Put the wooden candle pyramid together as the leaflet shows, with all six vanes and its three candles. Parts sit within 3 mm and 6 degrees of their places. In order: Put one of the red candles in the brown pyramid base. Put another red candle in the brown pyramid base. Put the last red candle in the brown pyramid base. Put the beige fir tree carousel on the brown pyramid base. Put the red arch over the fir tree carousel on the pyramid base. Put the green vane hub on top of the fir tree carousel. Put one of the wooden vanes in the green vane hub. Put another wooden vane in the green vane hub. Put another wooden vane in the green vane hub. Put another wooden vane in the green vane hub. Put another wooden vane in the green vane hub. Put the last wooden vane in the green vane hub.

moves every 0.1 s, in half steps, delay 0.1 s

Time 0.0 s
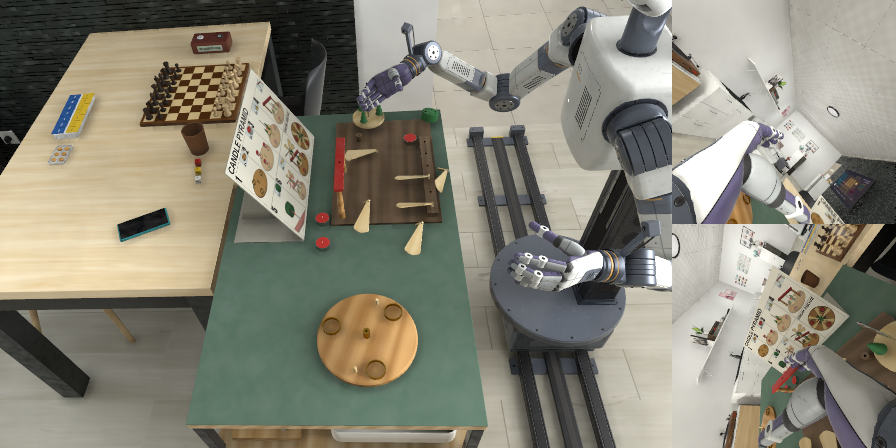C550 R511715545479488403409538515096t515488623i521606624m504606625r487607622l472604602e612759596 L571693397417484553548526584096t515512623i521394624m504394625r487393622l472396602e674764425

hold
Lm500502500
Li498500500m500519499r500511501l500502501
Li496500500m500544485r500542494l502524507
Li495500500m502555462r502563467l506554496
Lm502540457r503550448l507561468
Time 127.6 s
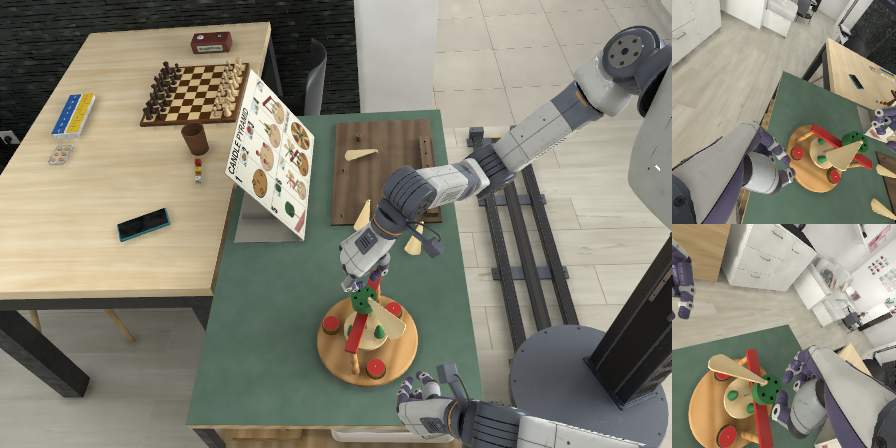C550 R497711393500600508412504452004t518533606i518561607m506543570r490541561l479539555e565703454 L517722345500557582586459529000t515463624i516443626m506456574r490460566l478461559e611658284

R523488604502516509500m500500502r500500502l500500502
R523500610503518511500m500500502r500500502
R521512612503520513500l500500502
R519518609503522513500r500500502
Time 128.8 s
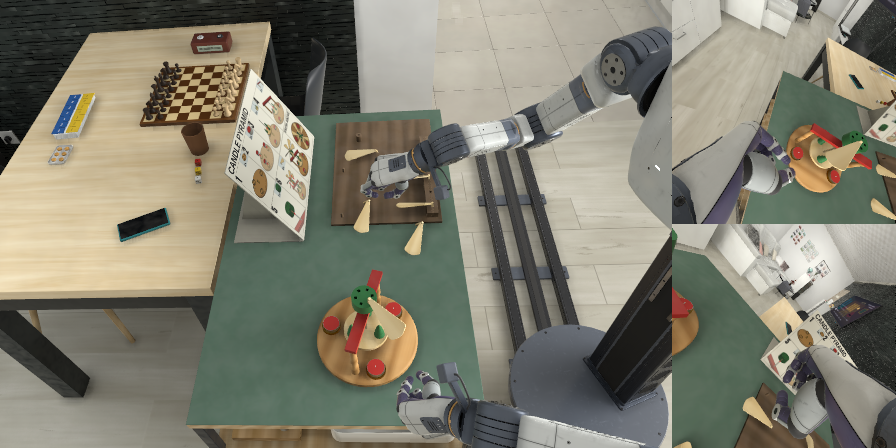C550 R506726462477595521403477497003t518534607i518561607m506543574r490540566l478539559e603711498 L517722345499557582586459529000t515463624i516443626m506456574r490460566l478461559e611658284

R495574584509520513500
R490580578507520510500e538508496
R484588570508518508500e525512486
R481588561508516508500e513516475
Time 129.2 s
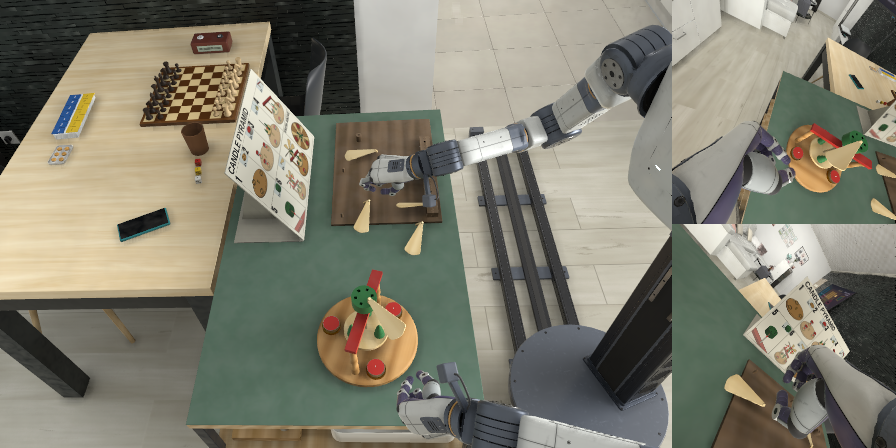C550 R505742480474591531405469510003t518534607i518561607m506543574r490540566l478539559e615713500 L517722345499557582586459529000t515463624i516443626m506456574r490460566l478461559e611658284

R483576545506512508500e504516472
R485558531505510505500
R490534514
hold
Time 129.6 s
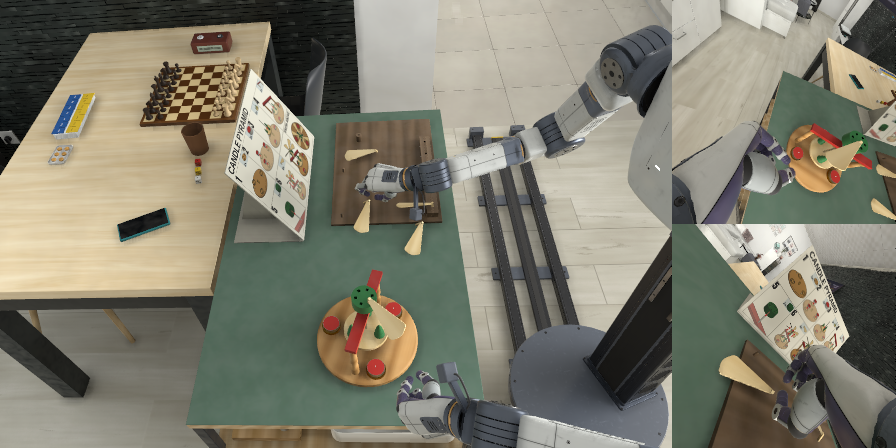C550 R501757490473589537408465517003t518534607i518561607m506543574r490540566l478539559e616716495 L517722345500557582586459529000t515463624i516443626m506456574r490460566l478461559e611658284

hold
hold
R493514509498498501500
R487530515498496501500
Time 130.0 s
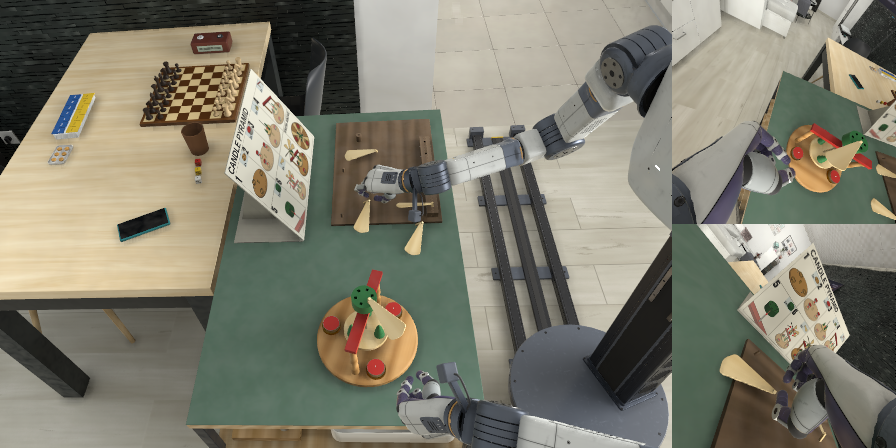C550 R501758490472589537408464517003t518534607i518561607m506543574r490540566l478539559e616716494 L517722345500557582587459529000t515463624i516443626m506456574r490460566l478461559e611658284

R487532515
R492526512
R496514507
hold
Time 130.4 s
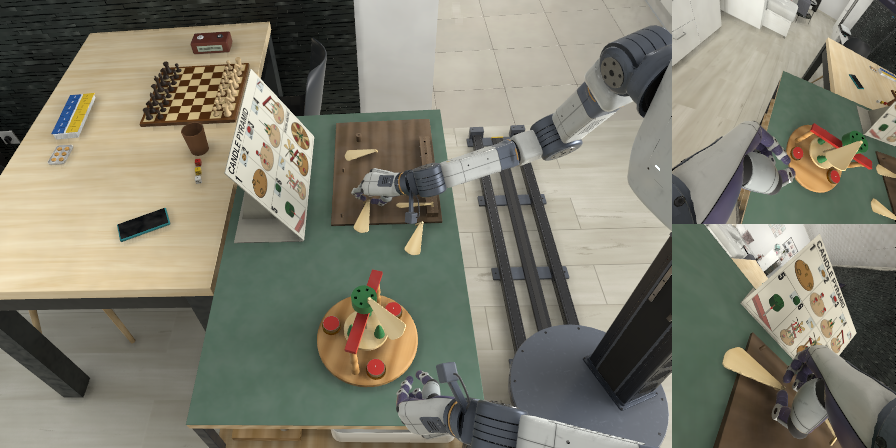C550 R499764493471589536408464515003t518534607i518561607m506543574r490540566l478539559e615716493 L517722345500557582586459529000t515463624i516443626m506456574r490460566l478461559e611658284

hold
hold
Rt499504500i500496501
hold
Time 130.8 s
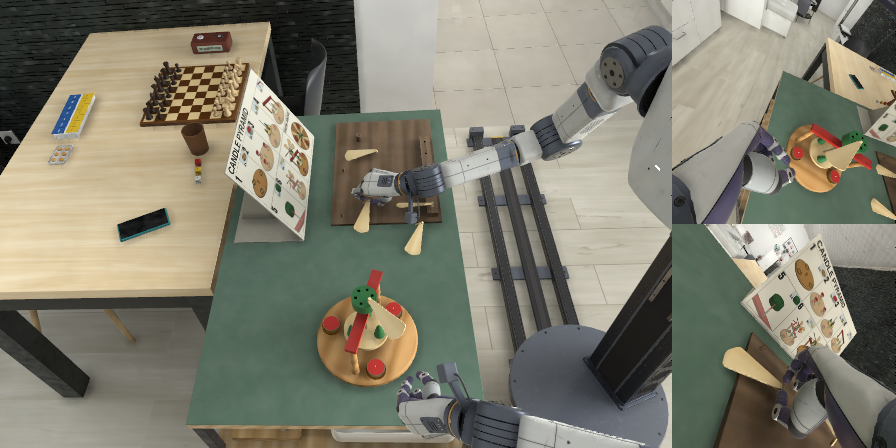C550 R498764493471589536408464515003t518534607i518561607m506543574r490540566l478539559e614716493 L517722345500557582586459529000t515463624i516443626m506456574r490460566l478461559e611658284

Rt500504500i501495500
Ri501494500
Rt500498499i500498499
Rt500501497i500497497m500500498r500500498l501500498
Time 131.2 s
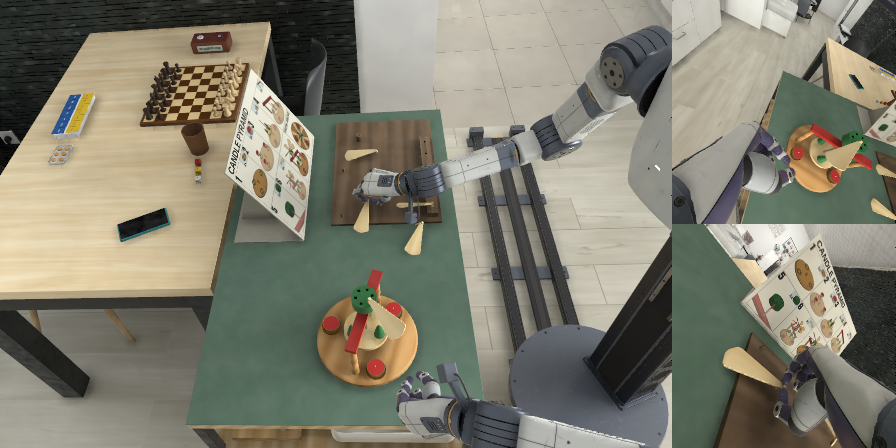C550 R498764493471589536408464515000t517537607i519556609m506543574r490540566l478539559e614716493 L517722345500557582586459529000t515463624i516443626m506456574r490460566l478461559e611658284

Rm500500497r500500497
Rt501504498i501497499m500500497l501500497
Rm500500497r500500497
Rm500500497r500500497l500500498
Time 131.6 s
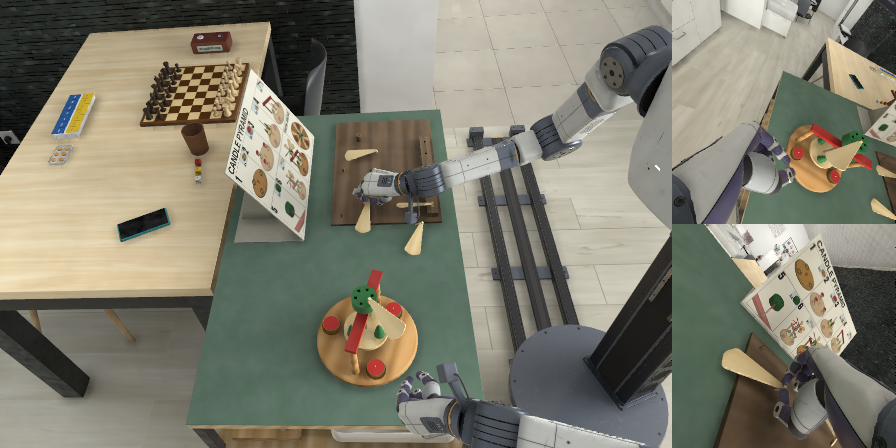C550 R498764493471589536408464515000t517536605i519555607m507543571r490540563l479539557e614716493 L517722345500557582586459529000t515463624i516443626m506456574r490460566l478461559e611658284

Rm500500497r500500497l500500498
R500490500498498499500m500500497r500500497l500500498
R501468498498494499500m500500497l500501498
R500440494499488498500t500503499i500497499m500500497r500501498
